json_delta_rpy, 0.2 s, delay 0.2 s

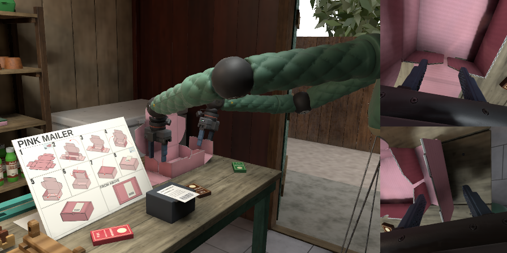R 841 117 72, 8 28 -96, -6 -96 -29, 68. L 885 412 77, 2 0 -100, -100 9 -2, 58. Base. Camera 24 1490 538, 53 -81 -23, -83 -55 2

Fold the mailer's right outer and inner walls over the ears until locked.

{"right": {"position": {"x": 2.2, "y": 2.9, "z": -3.7}, "rotation": {"roll": 6.9, "pitch": -0.5, "yaw": 0.4}, "grip": 0.89}, "left": {"position": {"x": 0.0, "y": -0.3, "z": 0.1}, "grip": 0.56}}
